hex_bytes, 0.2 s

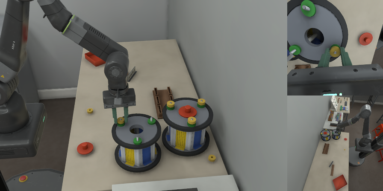R -99 741 869, -1 100 0, -99 -1 -15, 27. Base. Camera 903, -1 59 81, 100 2 0

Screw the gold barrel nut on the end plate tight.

8038008017FE7F8D39C72800800800
